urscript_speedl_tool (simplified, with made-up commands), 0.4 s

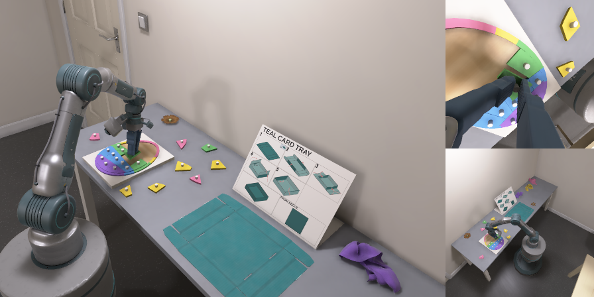R -353 942 1288, -8 96 -29, -23 -30 -93, 11. Base. Camera 1768, 3 57 82, 100 -5 0

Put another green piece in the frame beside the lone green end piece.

speedl(in_tool([0.000, -0.004, 0.020, 0.00, 0.00, 0.00]), a=5)
rq_move(232)
set_base([0.001, 0.001, 0.000])
